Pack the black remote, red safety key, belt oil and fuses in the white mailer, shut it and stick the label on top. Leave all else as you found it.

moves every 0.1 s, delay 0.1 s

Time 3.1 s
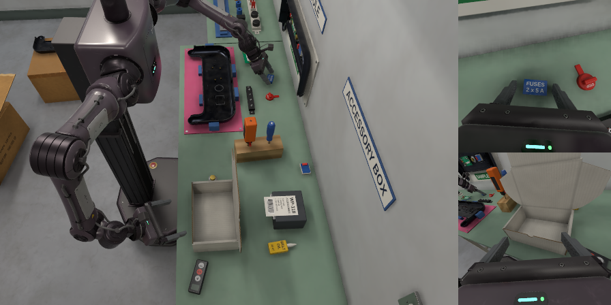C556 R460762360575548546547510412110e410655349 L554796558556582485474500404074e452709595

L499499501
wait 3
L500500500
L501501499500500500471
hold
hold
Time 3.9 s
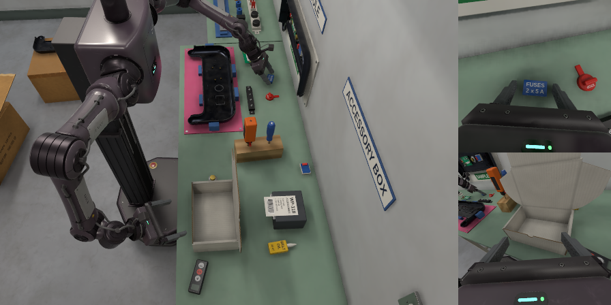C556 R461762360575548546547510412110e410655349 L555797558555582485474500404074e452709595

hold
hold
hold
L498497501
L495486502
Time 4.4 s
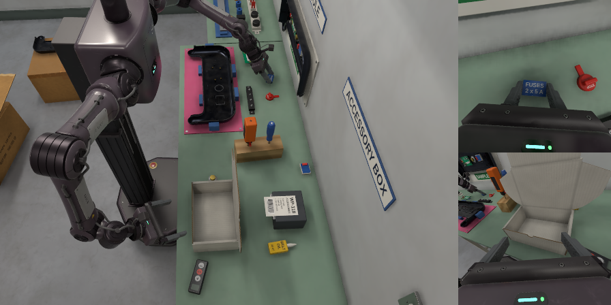C556 R461762360575548546547510412110e410655349 L555797558555582485474500404049e452709595

L492474503
L490469503
L490473503
L494484502
hold
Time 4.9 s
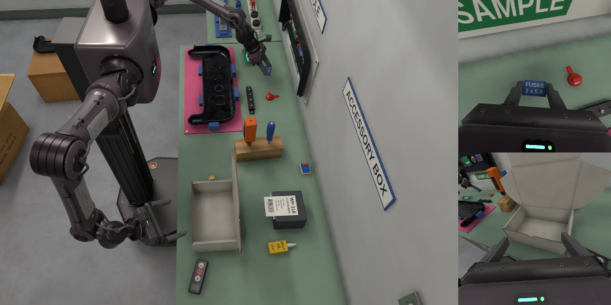C556 R460762360575548546547510412110e410655349 L551784559556582485474500404049e448702600

hold
hold
L499499500
R498495500e500496500 L498495500e502495500
R498488500e500489500 L499488501e502488500
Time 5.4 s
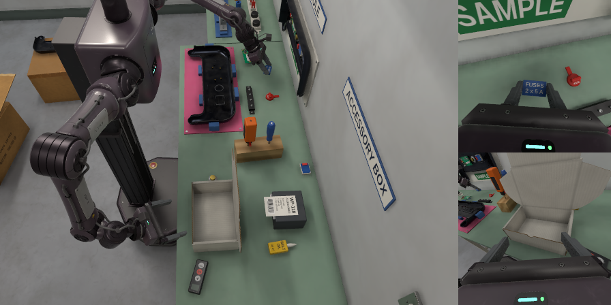C556 R461762361575548546547510412110e410655349 L551783559555582485474500404049e448701600

R499482501e500482500 L500481501e502482499
R499476501e500477501 L499476501e501479500
R499475501e499476502 L498475500e501479500
R499478500e499478501 L498478500e501481500
R499480500e500481500 L499480501e501482499
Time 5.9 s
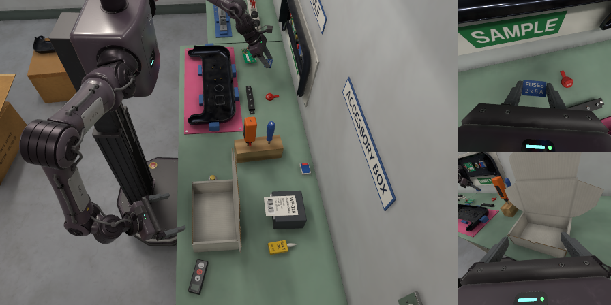C556 R461751361575548546547510412110e410645350 L551772559555582485474500404049e448692600

R499480500e501481499 L500481501e501482499
R499480501e501480499 L499480501e501481499
R499479501e500479500 L499478500e501479499
R499478500e500479500 L499478500e502479499
R499479500e500480500 L499480501e502480499
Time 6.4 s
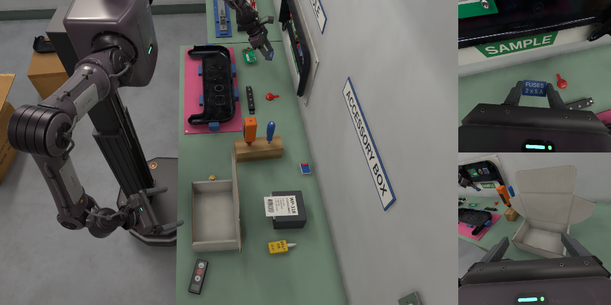C556 R461740361575548546547510412110e410634350 L551761559555582485474500404049e447680600

R499485501e501485498 L499485501e502483498
R499492501e501493498 L499492501e502490498
hold
hold
hold
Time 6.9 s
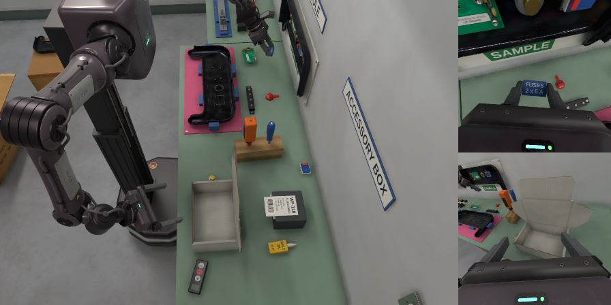C556 R461735360575548546547510412110e410627349 L551756559555582485474500404049e448673600

hold
hold
B500497501
B500489502
B501478504
B502468506
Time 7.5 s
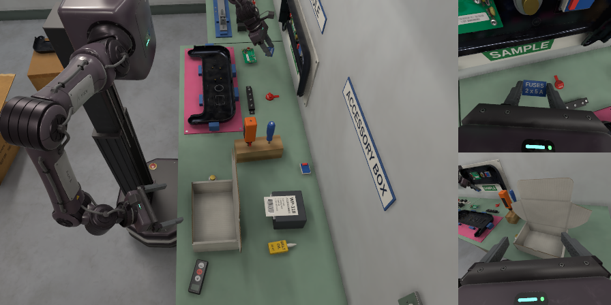C556 R461734359575548546548509413110e410627347 L551756558555582484474499403049e447673598

L499497494 B502460507
R499502495 B502453508
B503448510
B503445511
B503443511
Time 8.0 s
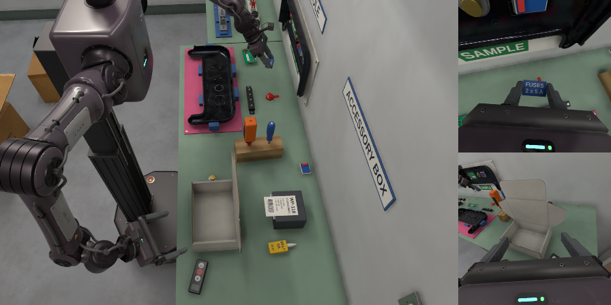C556 R466734335573548548550510414110e415627325 L549755537556582487477500403049e445673577

B503443510
B503445510
B502449510
B502455509
B502462507
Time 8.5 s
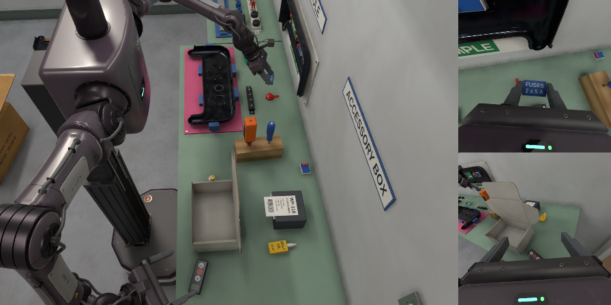C556 R472735307571548551554510416110e422627295 L547755512556582489481500402049e441673548

B501470505
B500479504
B500489502
hold
hold
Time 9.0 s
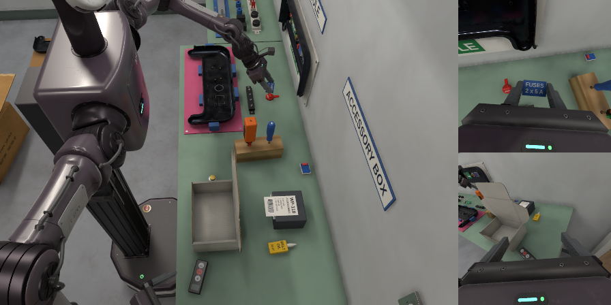C556 R475735295570548553555510417110e425627280 L547755502557582490483500402049e440673534

hold
hold
hold
R511505501501501503460 L489499489500501500500
R525510505501502506460 L478499479500503500500
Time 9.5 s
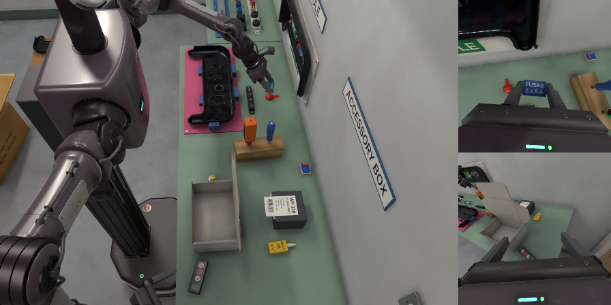C556 R475735296570549552555510417110e425627281 L547756502557582490482500402049e440673534

R535515509499503508460 L470500472501506500500
R541519510498504509500 L465501467501508501500
R544521511497505511462 L463502466503511501500
R544521511497505512500 L462503464504513501500
R543521511497505513500 L462502462503514500500
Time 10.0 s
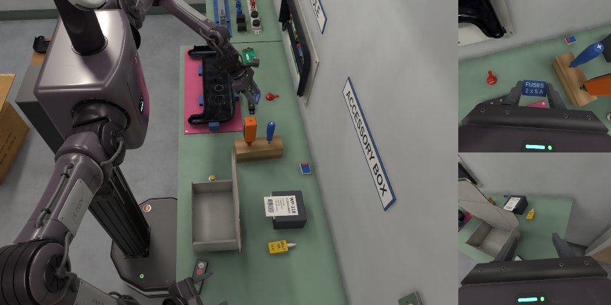C556 R497745301564561547546517413070e429629280 L529756485554583484468503405049e434669536

R542521511496505514500 L463502462502514501500
R542521513496505515500 L464501461501514502500
R541520516496505515500 L466501460500514502500
R539519520496505515500 L467501458500513502500
R536519524496505515500 L469500457499513502500
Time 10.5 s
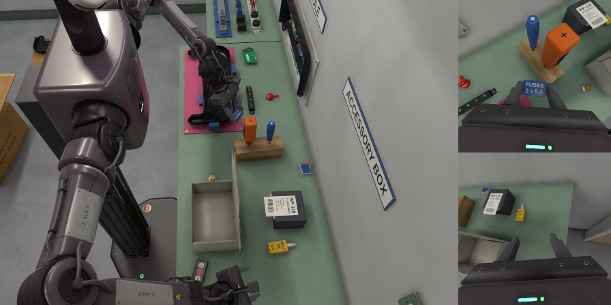C556 R521757309549579537533523408064e435643277 L510757463546585474444505417049e432669536

R532520529495504514500 L470500456498513502500
R528521533495504512500 L472501454497512502500
R524521536495503509500e536545518 L475501453497512501500
R521522538494503507500 L477501453497512500500
R518523539493503505500 L478501453497511499500
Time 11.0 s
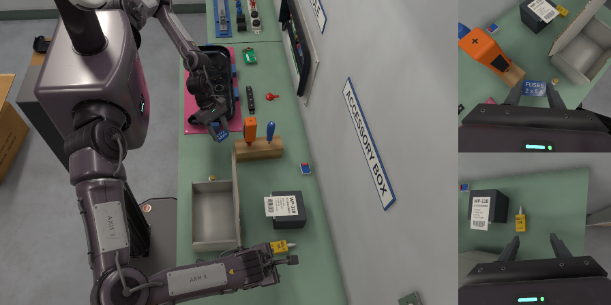C556 R538768326533590527521521404064e450670282 L495758437536585461426500433049e436679533

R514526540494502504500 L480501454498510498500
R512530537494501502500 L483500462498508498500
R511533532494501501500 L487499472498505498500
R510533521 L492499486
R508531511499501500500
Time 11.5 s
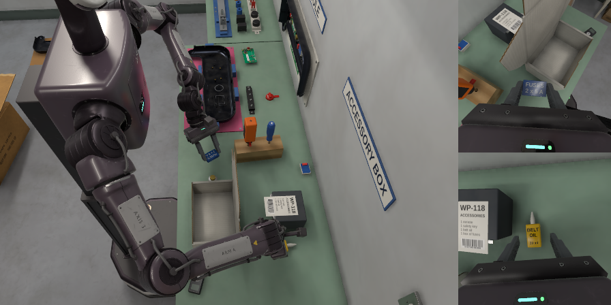C556 R547785345529594516517511402064e466687297 L487758416532582453417500444049e441691524

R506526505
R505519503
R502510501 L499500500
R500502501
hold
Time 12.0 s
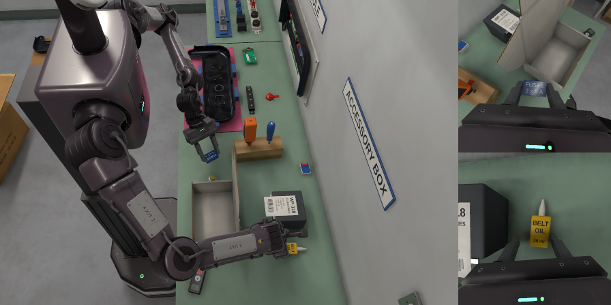C556 R550796348529594515516511402064e471694306 L487758416532582453417500444049e441692524

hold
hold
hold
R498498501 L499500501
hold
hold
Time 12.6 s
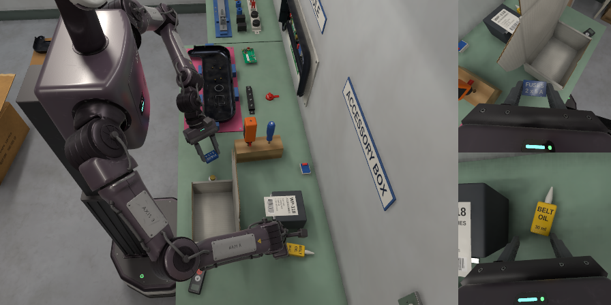C556 R550796348529594515516511402064e471694306 L487758416532582453417500444049e441692524

R499499500
hold
R499497500
R501487500500501500500
R504478498500504500500
R513478494500510500500
R520484491500515500500
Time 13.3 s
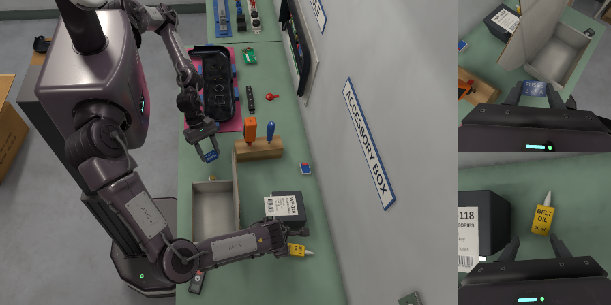C556 R551791347529594515514511402064e470692304 L487758416532582453417500444049e441692524

R521490492500517500500
R518497493500517500500
R515508495500513500500
R511518498499508500500
R508520500
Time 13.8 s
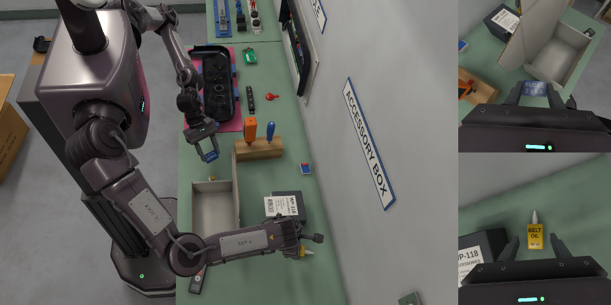C556 R561788343532595506485511402064e475693309 L487758416532582453417500444049e441692524

R506517501
R503510501
hold
hold
hold
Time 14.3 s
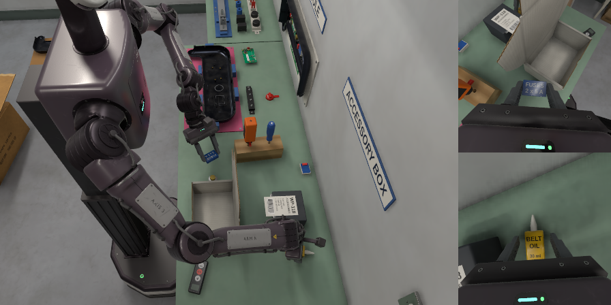C556 R564796343532595504483510402064e478696316 L487758417532582453417500444049e441692524

R499500500
R500502500500501500471
hold
hold
hold
